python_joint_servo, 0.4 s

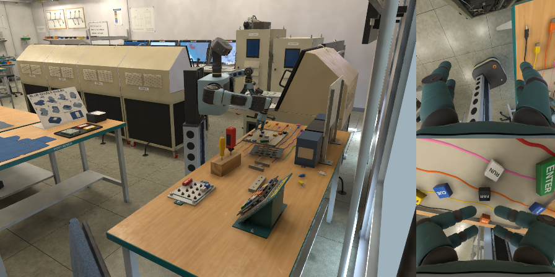R joints 81 -4 -99 84 -86 82 -5, 327 108 49, -21 -1 -98, 4 -100 0, 24, tips 19 -20 109, 19 20 109, -19 20 109, -19 -20 109. L joints 100 133 -83 136 -85 105 -27, 202 471 196, 0 0 -100, 86 -50 0, 112, tips 19 66 131, 19 -66 131, -19 -66 131, -19 66 131. Torso joints 655. Base. Camera 485 -1834 703, -25 90 -35, 97 26 -1
right.servo_j([1.417, -0.064, -1.726, 1.462, -1.500, 1.428, -0.088])
right.gripper.move(0.024)
right.move_thumb(0.019, -0.020, 0.109)
right.move_index(0.019, 0.020, 0.109)
right.move_middle(-0.019, 0.020, 0.109)
right.move_ring(-0.019, -0.020, 0.109)
left.servo_j([1.738, 2.320, -1.446, 2.369, -1.478, 1.824, -0.475])
left.gripper.move(0.112)
left.move_thumb(0.019, 0.066, 0.131)
left.move_index(0.019, -0.066, 0.131)
left.move_middle(-0.019, -0.066, 0.131)
left.move_ring(-0.019, 0.066, 0.131)
torso.move(0.655)
base.move(0.000, 0.000, 0.000)

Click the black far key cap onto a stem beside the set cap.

right.servo_j([1.360, -0.084, -1.777, 1.412, -1.541, 1.377, -0.112])
right.gripper.move(0.017)
right.move_thumb(0.019, -0.015, 0.109)
right.move_index(0.019, 0.015, 0.109)
right.move_middle(-0.019, 0.015, 0.109)
right.move_ring(-0.019, -0.015, 0.109)
